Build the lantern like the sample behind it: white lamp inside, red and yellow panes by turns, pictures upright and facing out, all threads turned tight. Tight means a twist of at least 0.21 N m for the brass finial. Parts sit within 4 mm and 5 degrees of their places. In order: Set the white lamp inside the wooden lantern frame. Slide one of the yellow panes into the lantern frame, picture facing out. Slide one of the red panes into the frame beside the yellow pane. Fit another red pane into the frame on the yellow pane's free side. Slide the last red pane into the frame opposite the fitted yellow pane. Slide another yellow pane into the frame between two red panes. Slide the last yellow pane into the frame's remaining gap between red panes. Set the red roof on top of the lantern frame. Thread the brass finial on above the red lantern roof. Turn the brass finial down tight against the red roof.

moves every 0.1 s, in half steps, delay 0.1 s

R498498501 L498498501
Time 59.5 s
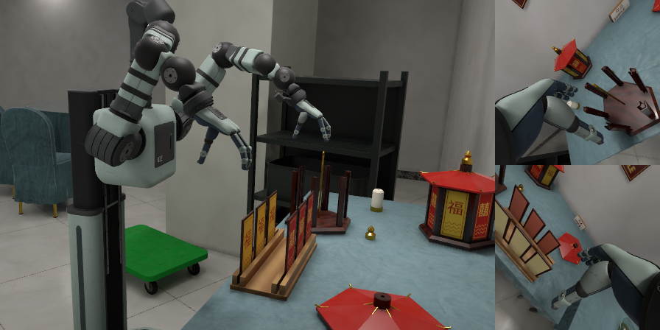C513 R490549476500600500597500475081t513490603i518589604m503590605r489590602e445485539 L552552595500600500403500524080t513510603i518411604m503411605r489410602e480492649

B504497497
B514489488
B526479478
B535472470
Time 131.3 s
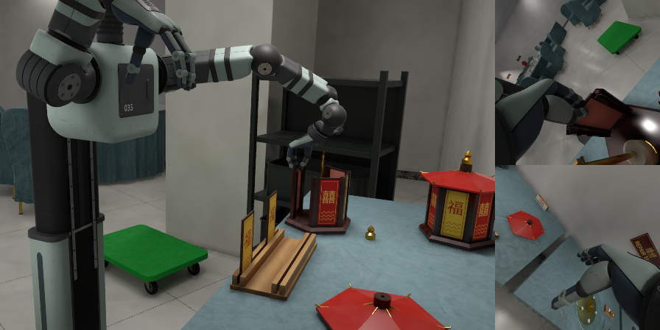C513 R469506411499600500593500463081t513490603i518589604m503590605r489590602e433442480 L544576591496600503588505453000t513467604i518455605m504455605r490457602e511496570

Lt500501500i500499500m500499500r500499500
hold
Li500499500m500498500r500498500
Lt500501500i500499500m500498500
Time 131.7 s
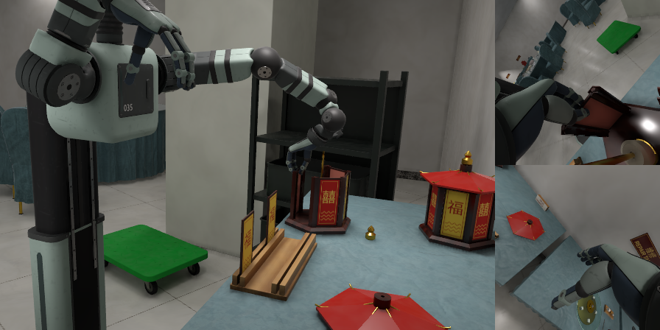C513 R469506411499600500593500463081t513490603i518589604m503590605r489590602e433442480 L544578591497600503588504453002t513469604i518454605m504454605r490456602e512497570

Lt500503500i500497500m500496500r500497500
Lt500507500i500492500m500493500r500493500
Lm500493500r500493499
Lr500492500
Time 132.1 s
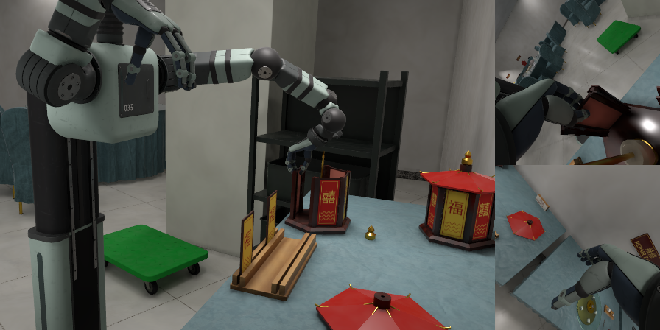C513 R469506411499600500593501463081t513490603i518589604m503590605r489590602e433442480 L544578591497600503588504453009t513472604i518450605m504450605r490452602e512498570

hold
Lm499499500
hold
Lt499501500
hold
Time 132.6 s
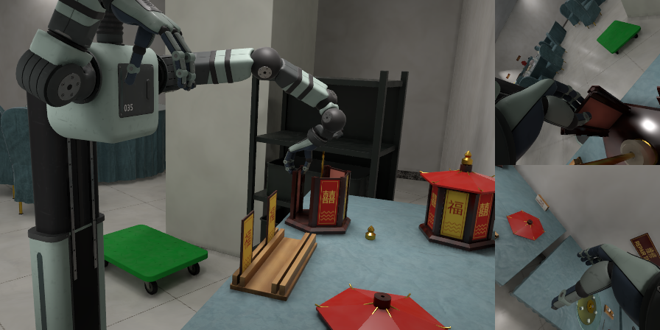C513 R469506411499600500593500463081t513490603i518589604m503590605r489590602e433442480 L544578591497600503588504453019t513477604i518445605m503445605r490445602e512497570

hold
hold
hold
L494498498
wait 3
L492478488
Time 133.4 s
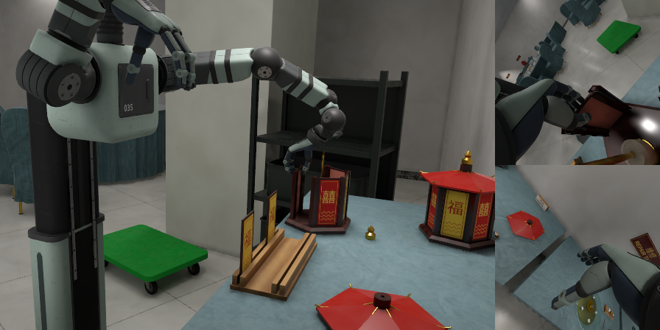C513 R469506411499600500593500463081t513490603i518589604m503590605r489590602e433442480 L544578590497600503588504453019t512477604i518445605m503445605r490445602e512497570

L485458471500498500500
L473454441500496500500
L462462411500496500500
L458470395500494500500
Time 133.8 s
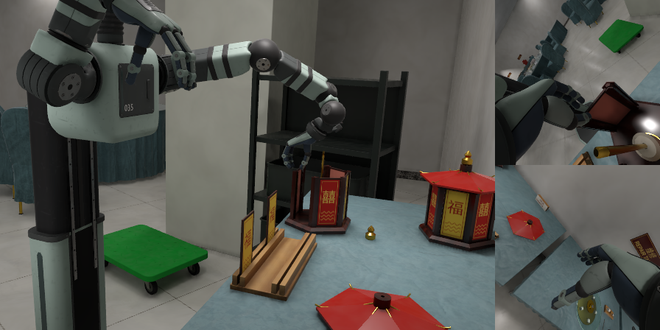C513 R469506412499600500593500463081t513490603i518589604m503590605r489590602e433442480 L541572584497600503589504455019t512477604i518445605m503445605r490445602e509491565

L455476390500492500500
L455478390498494499500
L455480390498494499500
L454482389499494502500
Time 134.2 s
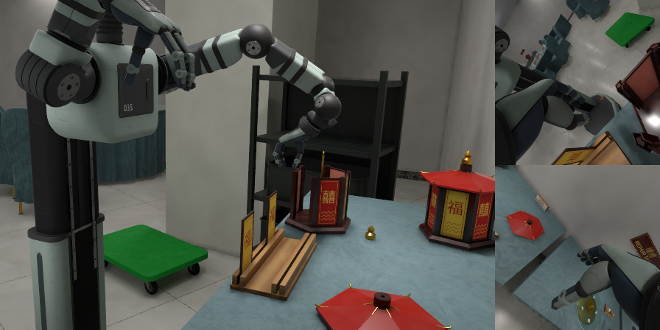C513 R469506411499600500593501463081t513490603i518589604m503590605r489590602e433442480 L532566560497600502591504458019t512477604i518445605m503445605r490445602e504482554

L456486394499494502500
L460504400498494499500
L465524410498494499500
L475542442
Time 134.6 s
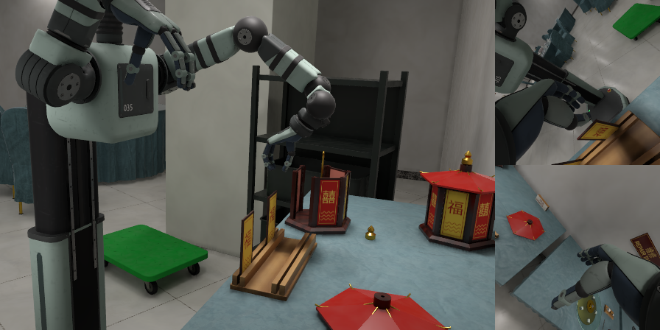C513 R469506411499600500593500463081t513490603i518589604m503590605r489590602e433442480 L524564536497600502593503463019t512477604i518445605m503445605r490445602e500480549

L487546476500498500500
L495530496
L497510503
hold
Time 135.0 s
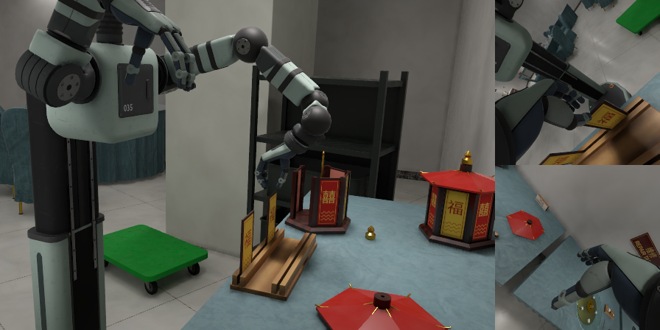C513 R469506411499600500593501463081t513490603i518589604m503590605r489590602e433442480 L521573527497600502593504465019t512477604i518445605m503445605r490445602e501486545

L497498503
hold
L499500502
L499504502t500499500i500501500m500501500r500502500
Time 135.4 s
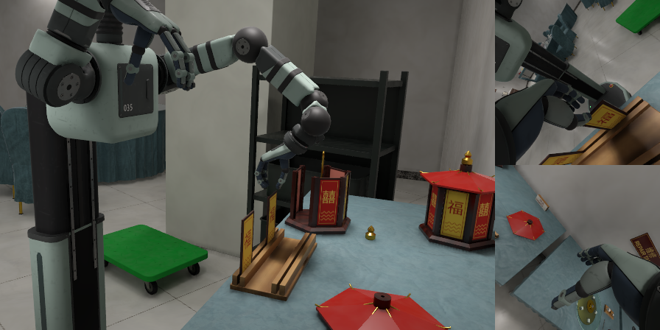C513 R469506411499600500593500463081t513490603i518589604m503590605r489590602e433442480 L520573528497600502593504464019t512477604i518445605m503445605r490445602e501486545

L499516502497498501500t500495500i500504500m500504500r500505500
L499530504r500505500
L499536504t500496500i500504500m500504500r500505500
L499530502m500502500
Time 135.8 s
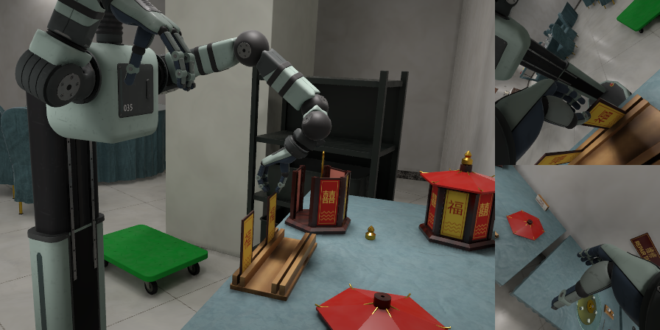C513 R469506411499600500593500463081t513490603i518589604m503590605r489590602e433442480 L521576528496600501594504465013t512473604i518448605m503448605r490449602e502489545

L499518502t500497499i499502499
Lt500500501i500501500
Lt500501500
Lt500496499i500502500m500501500r500503500
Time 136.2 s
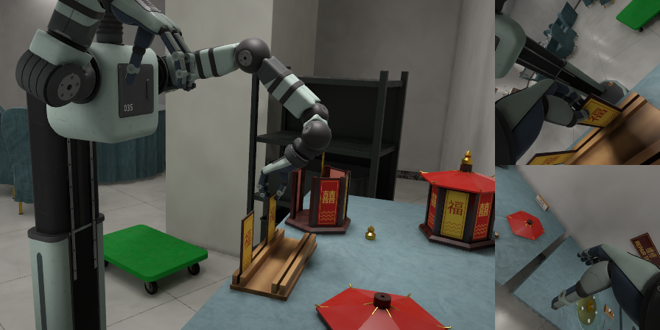C513 R469506411499600500593501463081t513490603i518589604m503590605r489590602e433442480 L521581528496600501594504465008t512471604i518450605m503450605r490452602e502493545

Lt500498500i500501500r500502500
Lt500496500i500503500m500504500r500505500
Li500504500m500504500r500505500
Lt500496500i500504500m500505500
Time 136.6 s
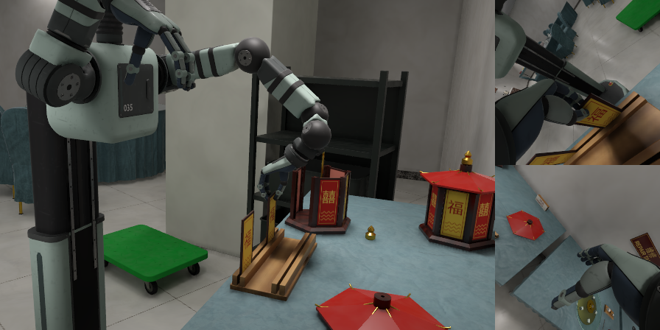C513 R469506411499600500593500463081t513490603i518589604m503590605r489590602e433442480 L521581528496600501594504465004t513469604i518453605m503452605r490455603e502493545

Lt500501500i500505500m500505500r500500499
Lt500497499i500501500m501500500r500502499
Lt501492497i499502498
Lt501487496i499503498m500500499r500502499
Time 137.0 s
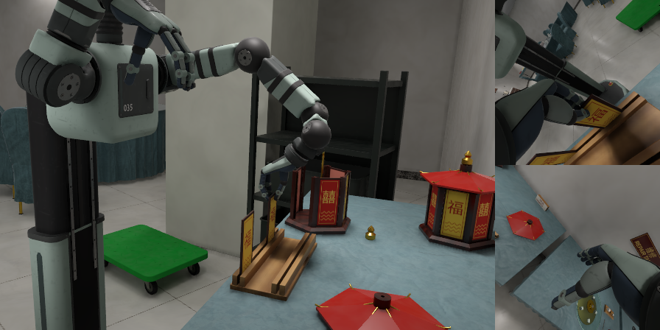C513 R469506411499600500593500463081t513490603i518589604m503590605r489590602e433442480 L521581528496600501594504465002t513470605i518455606m503455605r489456602e502493545

Lt501487496i499505498m500502499r501503499
Lt501489496
hold
Lm500503498
Lr500504498
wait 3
L497498503
hold
L499500504
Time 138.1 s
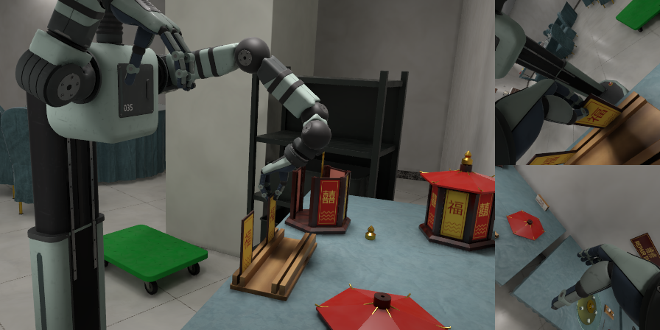C513 R469506411499600500593500463081t513490603i518589604m503590605r489590602e433442480 L521581528496600501594504465000t512468604i517455605m503455604r489456603e502493545

hold
Lm500501500
hold
L497486503
L497462503e497470509
L503434510500494500500e499450527
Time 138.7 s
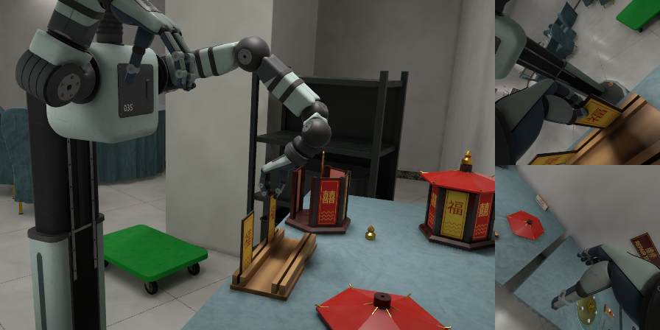C513 R469506411499600500593501463081t513490603i518589604m503590605r489590602e433442480 L521579528496600501594504465000t512468604i517455605m503455605r489456603e502492545

L508408524500484500500
L516400542500468500500
L528404564497452501500t500490497i500507497m500502499
L536414582497440501500
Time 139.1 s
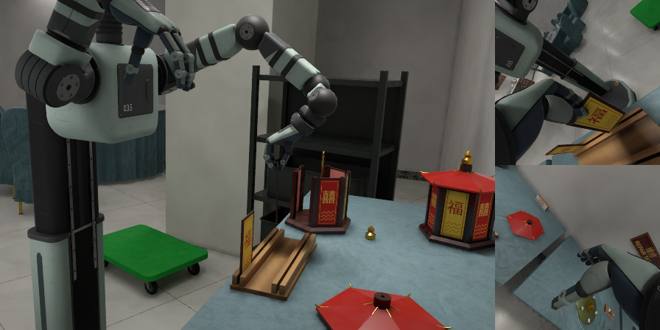C513 R468506411500600500593500463081t513490603i518589604m503590605r489590602e433442480 L524560534497600500598503482000t513467604i517454605m503455605r489458602e502478555

L541420592497430501500
L540426594497428501500
L539426591498428499500
L540426589499428497500
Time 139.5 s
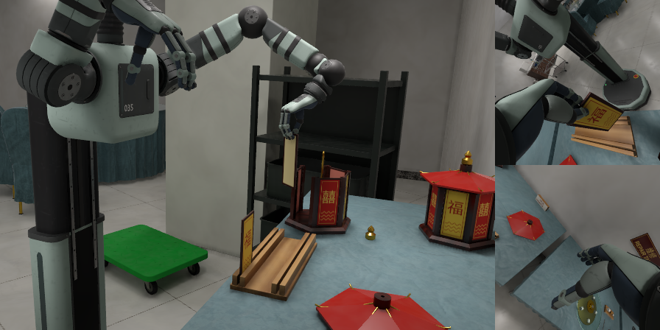C513 R469506412499600500593501463081t513490603i518589604m503590605r489590602e433442480 L533543554497600495594504534000t513467604i517455605m503455605r489458602e502469583

L540426589499428497500
L539430591498428499500
L542432594499426497500
L545456598499422497500
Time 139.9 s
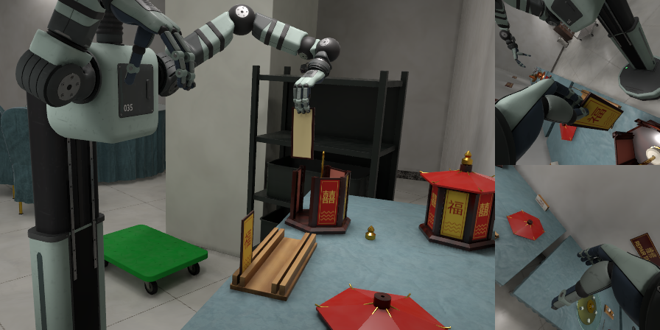C513 R469506412499600500593500463081t513490603i518589604m503590605r489590602e433442480 L542527574501600493562505578000t513467604i517455605m503455605r489458602e493466607

L546490600500420496500
L540526589500428496500
L529552566500446496500t499490496r500501500
L520558544501462498500
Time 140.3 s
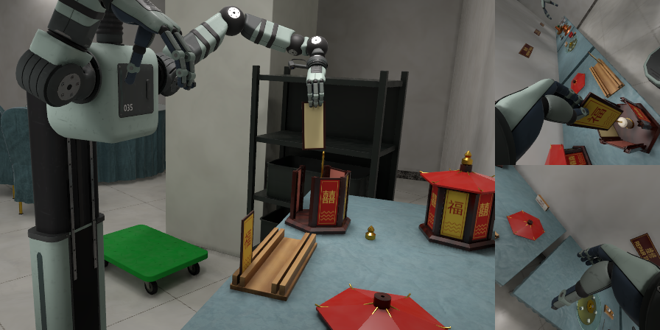C513 R469506412499600500593500463081t513490603i518589604m503590605r489590602e433442480 L552528595507600494511505599000t513467604i517455605m503455605r489458602e485466619

L512542526503476499500
L505528517501486498500r501503499
L499516508501492498500
L497508503
